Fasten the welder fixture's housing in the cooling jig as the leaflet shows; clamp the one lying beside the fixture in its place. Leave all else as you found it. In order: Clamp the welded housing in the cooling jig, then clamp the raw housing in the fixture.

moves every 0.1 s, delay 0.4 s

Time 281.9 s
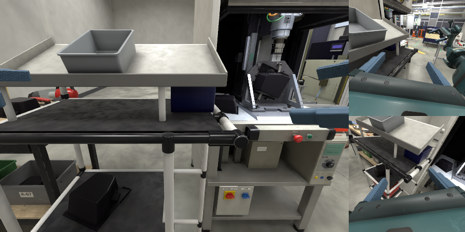C520 R549511310448528581569458559110e626552257 L432511318590507543541517410110e380568251 E477520

hold
E491500
E468500
E435500
E401501
E374501
E361501
E361500
E377500
E405500
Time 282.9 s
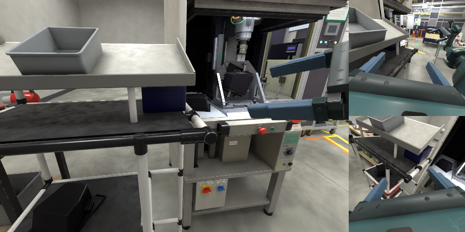C520 R524511321428528563550458576110e613552292 L410511296575507566564517425110e378568218 E461520

E442500
hold
hold
hold
hold
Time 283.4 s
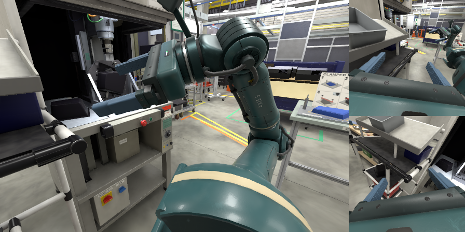C520 R462511318404528507494458591110e551552348 L386511229520507598596517479110e409568147 E424520

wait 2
E502501
E516505
E541512
E574520
E606529
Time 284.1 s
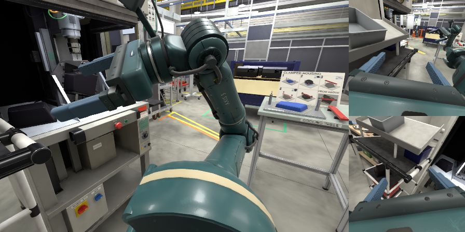C520 R456511315404528501488458590110e543552351 L386511222514507599597517485110e414568142 E420520

E631536
E647540
E652541
E645539
E627535
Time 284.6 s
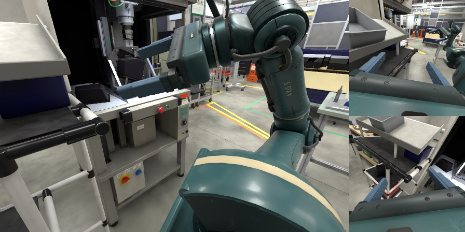C527 R493509325412528537524458588110e587550325 L393508265550507586584517449110e387565181 E443526

E600527
E564518
hold
hold
hold
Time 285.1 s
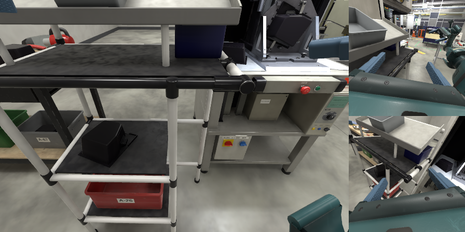C538 R559504305459528587576458550110e629545242 L445504327595507530529517406110e384561268 E485538

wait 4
B500499500
B499497499
B498495498
B497493497
B496490496
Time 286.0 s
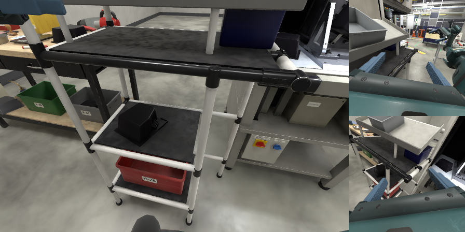C540 R568504297469528591581458540110e630545227 L456503333598507519518517403110e390560281 E491540

B495488495
B494485494
B494483493
B493481492
B492479492
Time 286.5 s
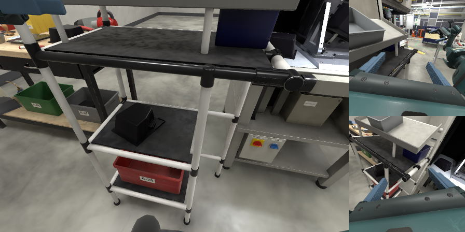C540 R568504297469528591581458540110e631544227 L456503333598507519518517403110e391560281 E491540

B490476491
B490474490
B489473489
B489472488
B488470488
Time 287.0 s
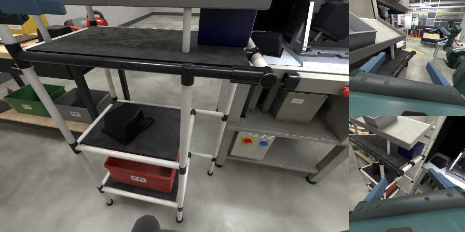C540 R568504297469528591581458540110e631544226 L456503333598507519518517403110e391560281 E491540

B487467487
B487466487
B486465486
B486464486
B485462485
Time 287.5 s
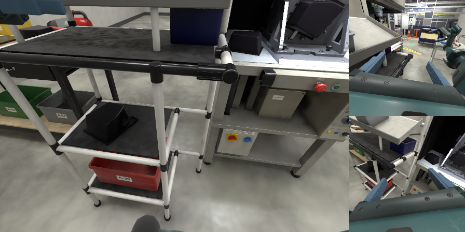C540 R568504297469528591581458540110e632544226 L456503333598507519518517403110e392560281 E491540

B484461484
B484461484
B484461484
B484460484
B484459484
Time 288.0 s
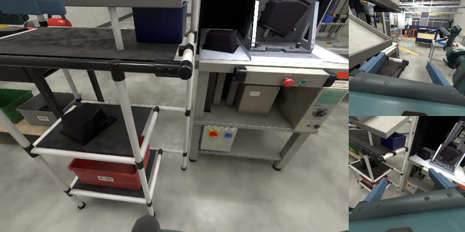C540 R568504297469528591581458540110e632544226 L456503333598507519518517403110e392560281 E491540

B484459484
B484459483
B483459483
B483458483
B484459484
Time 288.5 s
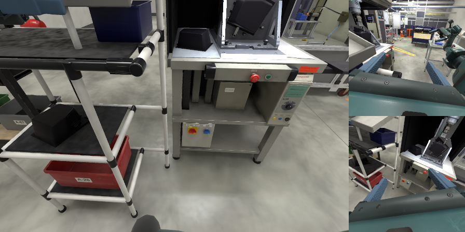C540 R568504297469528591581458540110e632545226 L456503333598507519518517403110e392560281 E491540

B484460484
B484461485
B484461485
B485462485
B486463485
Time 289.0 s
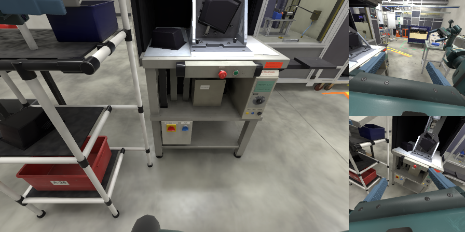C540 R568504297469528591581458540110e632545226 L456503333598507519518517403110e392560281 E491540

B486464485
B486465486
B487467487
B487468487
B488470488
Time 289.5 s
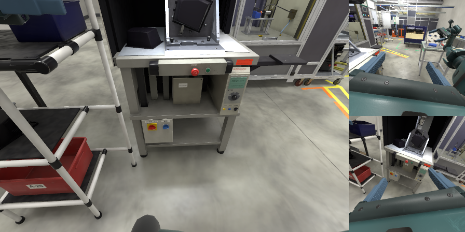C540 R568504297469528591581458540110e632545226 L456503333598507519518517403110e392560281 E491540

B489471489
B490473489
B490476490
B491478491
B492479492
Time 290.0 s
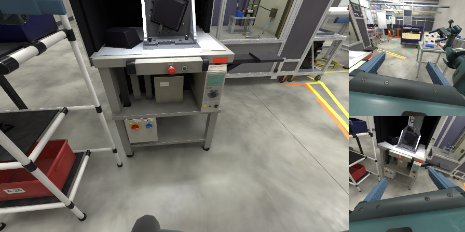C540 R568504297469528591581458540110e631545226 L456503333598507519518517403110e391560281 E491540

B493481493
B494484493
B494486494
B495489495
B496491497
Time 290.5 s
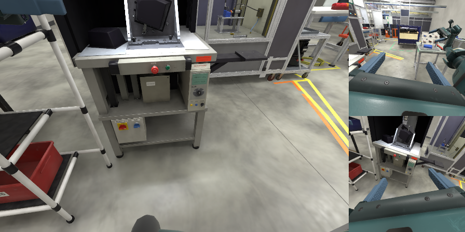C540 R568504297469528591581458540110e631545227 L456503333598507519518517403110e391560281 E491540

B498493498
B499496498
hold
hold
hold
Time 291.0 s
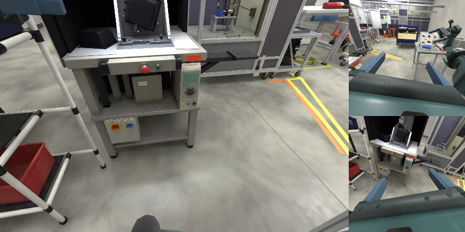C540 R568504297469528591581458540110e630545227 L456503333598507519518517403110e390560281 E491540

hold
hold
R500498500 L500498500
R500493500e500493500 L500493500e500493500
R500488500e500487499 L500488500e500487500
R500483500e500483499 L500483500e500483499
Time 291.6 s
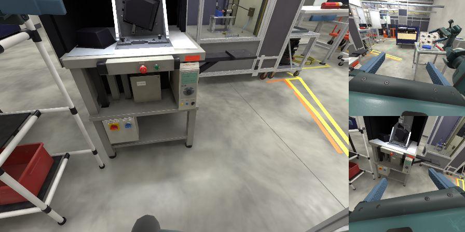C540 R568504297469528591581458540110e630545227 L456503333598507519518517403110e389560281 E491540

R500479500e500479500 L500479500e500479500
R500474500e501475504 L500474500e500475501
R500473500e501474506 L500474500e500475502
R500478500e501478504 L500479500e500479501
R500482500e500482500 L500482500e500482500
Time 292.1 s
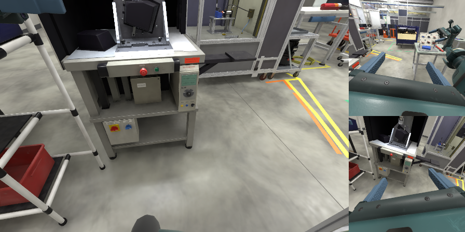C540 R568504298469528591581458540110e630543228 L456503333598507519518517403110e390559281 E491540

R500483500e500483499 L500482500e500482500
R500482500e500482500 L500482500e500482500
R500482500e500482500 L500481500e500482500
R500482500e500482500 L500481500e500482500
R500483500e500483499 L500483500e500483500
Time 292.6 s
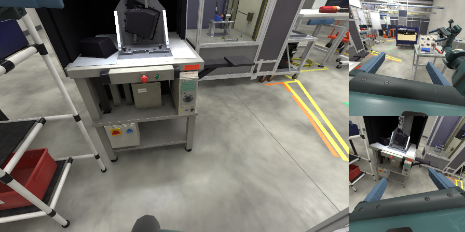C540 R568502297469528591581458540110e630542229 L456501333598507519518517403110e390558282 E491540

R500482500e500482501 L500483500e500483500
R500483500e500483500 L500484500e500484499
R500481500e500481500 L500481500e500481500
R500481500e500481500 L500481500e500481500
R500481500e500481500 L500481500e500481500
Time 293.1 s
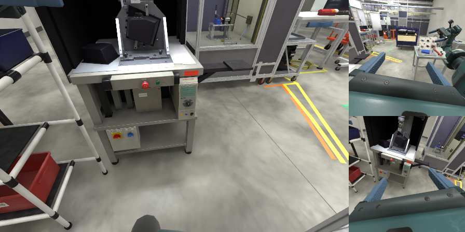C540 R568502298469528591581458540110e630542229 L456501333598507519518517403110e390558282 E491540

R500482500e500482499 L500482500e500482500
R499483500e500482499 L500482500e500483500
R500483500e500483500 L500483500e500483500
R500484500e500484500 L500484500e500483499
R500481500e500481499 L500481500e500481499
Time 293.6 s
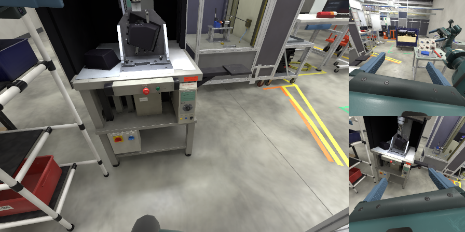C540 R568502298469528591581458540110e630542229 L456501333598507519518517403110e390558282 E491540

R500479500e500479498 L500479500e500479500
R500480500e500479499 L500480500e500480500
R500481500e500481499 L500481500e500481500
R500483500e499483497 L500483500e500483499
R500488500e498487493 L500488500e499487498
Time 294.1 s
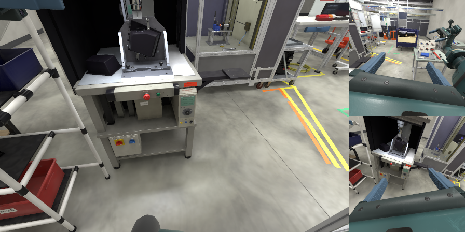C540 R568502297469528591581458540110e630542229 L456501333598507519518517403110e390558281 E491540

R500493500e499493495 L500494500e499493498
R500498500
hold
hold
hold
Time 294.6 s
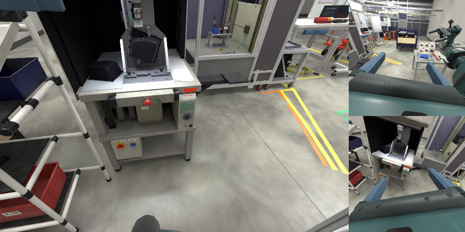C540 R568503298469528591581458540110e630544227 L456503333598507519518517403110e389560281 E491540

hold
R491496520500488495460 L498508518495495488500
R481493540501477490460 L495517536489489476500
R475496552502474490460 L489524545486486470500
R474501551503476492460 L483523542487486470500
R474505546504478495460 L478523536488485471500
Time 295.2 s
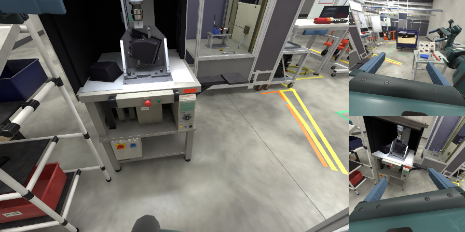C540 R567503298468528590580458542110e630543230 L456503333598506520519517403110e390563281 E491540

R473509545505480498460 L474525532488485472500
R471513545506483501460 L468528529487484472500
R470516543506485504460 L464529525487484472500
R469519540507487506460 L461530520487485472500
R469522538507489507460 L459532516488485472500
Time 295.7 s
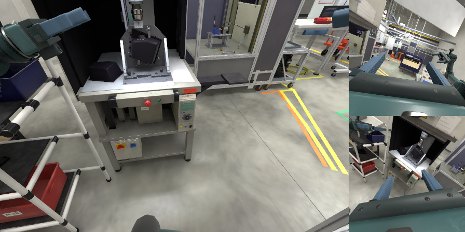C540 R554504324437532570548445568067e631538253 L448515354581465547542478412110e397586272 E491540

R468524536507491508464e490506528 L456535512488484472500
R466526533506492510500e490509530 L454537509487484472500
R465527530506495511500e489512529 L453538504487485472500
R465530527505497513500 L454540500488485471500
R465531524504500514500 L455542497488486470500
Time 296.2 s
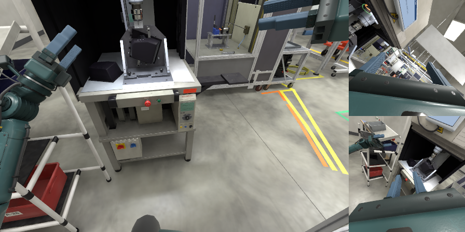C540 R538514346419519555535440572022e627539269 L428532365540448575542438434110e405601259 E491540

R464532522503502516500 L457544494487486469500
R464533518502505517500 L459547490486486469500
R466536515499508518500 L464549487486487468500
R468537510496512519500 L471550485486488467500
R469540506493515520500 L479550484486490466500
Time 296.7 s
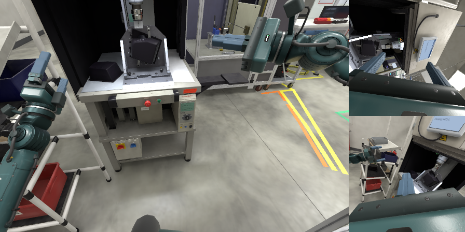C540 R520530361414496551543442569000e618551285 L404553366492459591515409460110e400604246 E491540

R473542499489518520500 L489548483486492466500
R478546493484521519500 L498546482485494465500
R485547485480522517500 L510541482484496465500
R489547479477522515500 L521535483484499465500e502501501
R494546472475520512500 L532526484485503467500
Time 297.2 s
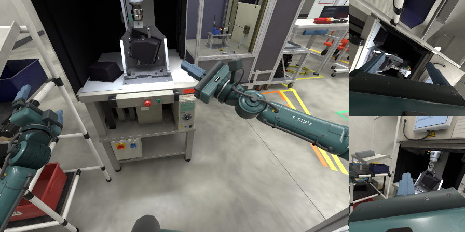C540 R502550367431473567572465560000e603573294 L389579358458499591464408482110e400606238 E491540

R497544467474519510500 L539518484485506470500
R501541461473517508500 L546510483485508472500
R502536460475515506500 L550502481485511474500
R503521474484510503500 L553494478486514477500
R501507491 L554488475487516480500
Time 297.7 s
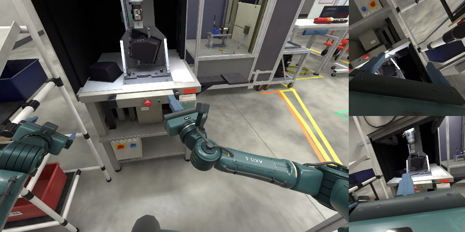C540 R496575356468491594594507533000e584594291 L398597348471547583417444503110e402607238 E491540

L551482472488518484500
R501500501 L546481471489518487500
L528487480493512492500
L510495493
L501499500
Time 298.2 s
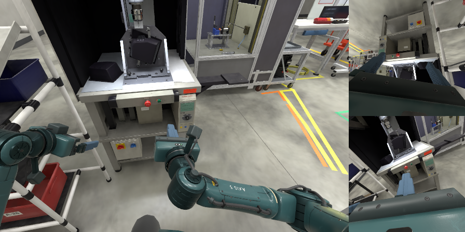C540 R496587343485518597597520511000e574602286 L425596337515571569406488532110e404607245 E491540

hold
hold
hold
hold
L499500501
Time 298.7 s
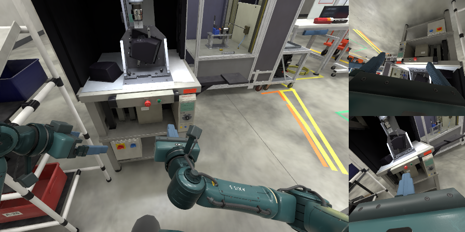C540 R496587343485517597597520511000e575602286 L435591330531574560411500546110e405606248 E491540

hold
L500500501
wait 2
B502500500
B507500501
R500500501 B514499501
B522498502
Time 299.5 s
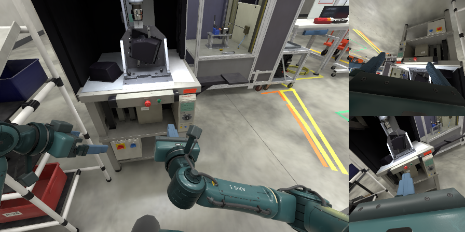C540 R496587343485517597597520511000e575602286 L435592330530574560411500546110e404606249 E491540

B530497503
B537497503
B543496503
B549496504
B555495505
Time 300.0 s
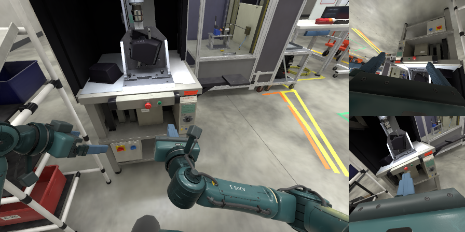C540 R496587343485517597597520511000e575602287 L435591330530574560411500546110e404606249 E491540

B559495506
B563495506
B567495506
B571494506
B573494506
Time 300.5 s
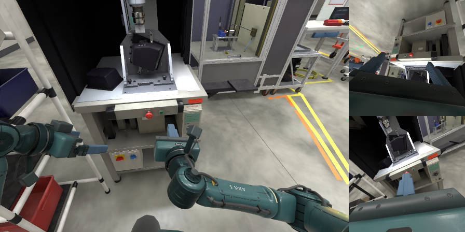C540 R496587343485517597597520511000e575602286 L435592330530574560411500546110e405606248 E491540

B573494507
B573494507
B573494507
B572494506
B570494506
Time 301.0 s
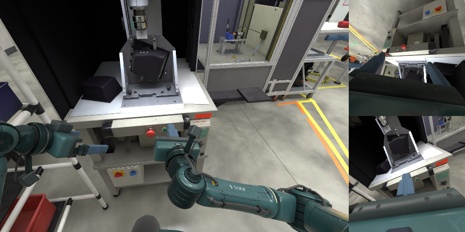C540 R496587343485517597597520511000e575602286 L435592330530574560411500546110e404606248 E491540

B567494506
B564494506
B559495505
B554496504
B548496504
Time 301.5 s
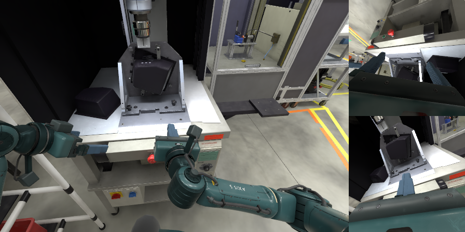C540 R496587343485517597597520511000e575602286 L435592330530574560411500546110e405606248 E491540

B543496504
B536497504
B529497503
B522498502
B514499501
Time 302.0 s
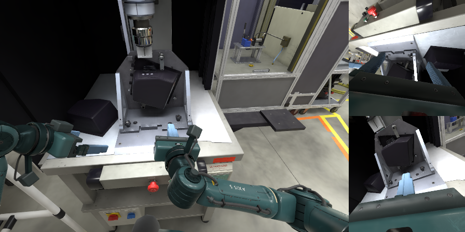C540 R496587343485517597597520511000e575602286 L435592330530574560411500546110e405606248 E491540

B507500500
hold
hold
hold
hold
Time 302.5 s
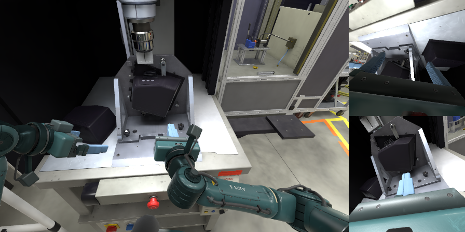C540 R496587343485517597597520511000e575602286 L435592330530574559411500546110e405606248 E491540

R483509513501502503500
R467517526501503506500
R458520531502503508500
R459520531502503508500
R459521531502503508500
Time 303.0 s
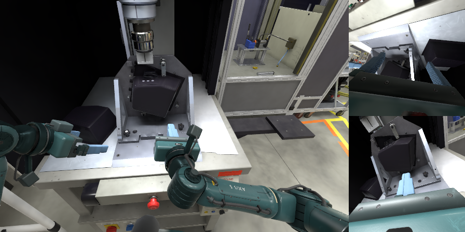C540 R494588345486517598597522510000e572602287 L435591330530574560411500546110e404606249 E491540

R459521531502504508500
R459521531501504508500
R462519528501503508500
R476512518
hold
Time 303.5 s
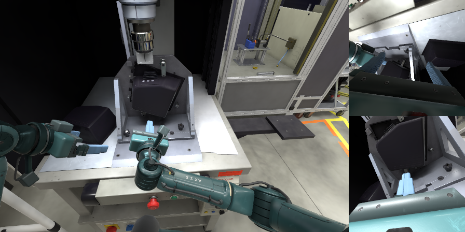C540 R473600361491511599594535504000e549603289 L435592330530574560411500546110e404606249 E491540

hold
hold
R498501512500500501500
R498501524
R498499529
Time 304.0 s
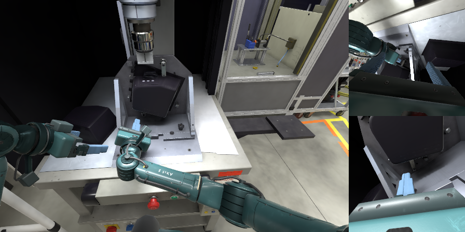C540 R463605369493510599591541502000e537600290 L435591330530574560411500546110e404606249 E491540

R498500529
R497500528500500500500
R498500528
R498500528
R498500527
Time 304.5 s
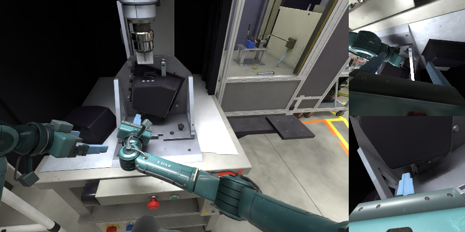C540 R462605380493509599591542502000e533596294 L435592330530574560411500546110e404606249 E491540

R499500516
R501500505
R506502500
R511503501
R513504502
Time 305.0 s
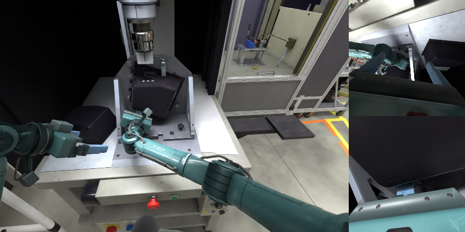C540 R461605393494509599591542502000e526588298 L435592330530574560411500546110e405606248 E491540

R516505502
R521507503
R525508503
R525508503
R524508500
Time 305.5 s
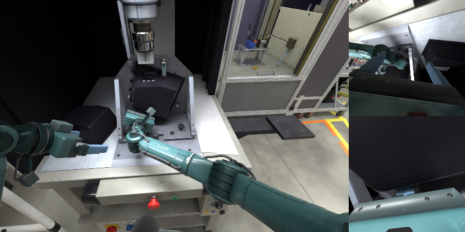C540 R464606393491509599590542504000e531590298 L435592330531574560411500546110e405606248 E491540

R524508482
R515505462e522520487
R504500450e521520484
R503497450500501499540
R510487460500500495540
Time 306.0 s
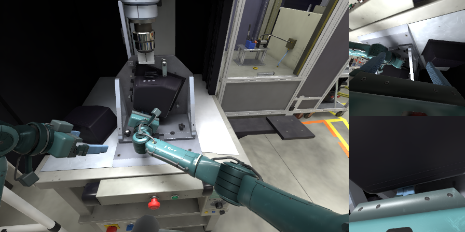C540 R470607391492509599591542503000e537594297 L435592330530574560411500546110e404606249 E491540

R517475474500498490540
R522464487500497486540
R524458497499497484540
R525455503499497483540
R525455504499496483533
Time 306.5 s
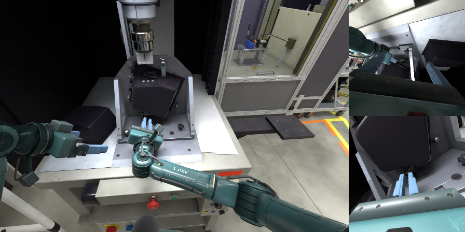C540 R474602369492511599593536504019e549601291 L435592330530574560411500546110e405606248 E491540

R525456503499496483500
R525456503499496483500
R525456503499496483500
R522460503499496485500
R514474502500498490500
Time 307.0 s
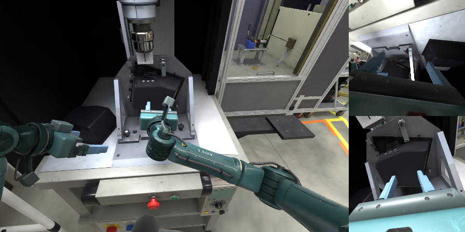C540 R487580369489516598599507510064e562593300 L435592330530574560411500546110e405606248 E491540

R505491501
hold
hold
R499500513
R498500525
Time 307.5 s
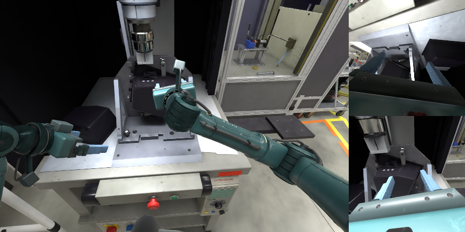C540 R496564370488520597598486515070e570583306 L435592330530574560411500546110e405606248 E491540

R498499531
R497500531
R497500531
R497499531
R498499531
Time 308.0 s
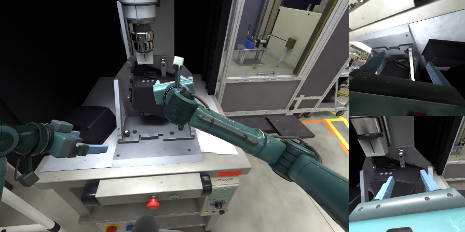C540 R496564379489519597598486514070e569581308 L435592330530574560411500546110e405606248 E491540

R498499528500500501500
R499500517
R500500506
R506500501
R513500501
